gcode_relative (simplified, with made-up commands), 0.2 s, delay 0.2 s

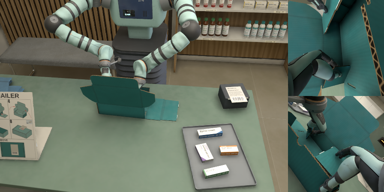R 452 -86 71, 30 9 -95, 93 19 32, 81, tips 13 -11 103, 19 88 105, 3 92 104. L 533 78 40, 35 37 -86, -73 68 -1, 0, tips 10 -33 104, 17 -42 105, 3 -42 105. Base. Camera 1462 311 967, -73 -15 -67, -17 98 -4

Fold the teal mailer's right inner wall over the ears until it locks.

T1 G91 G1 X2.1 Y-1.0 Z-4.5 A-7.4 B8.0 C-3.4 S73.7
T1 M100 (index) -0.3 0.9 -0.6
T1 M100 (middle) 0.5 -1.1 0.0
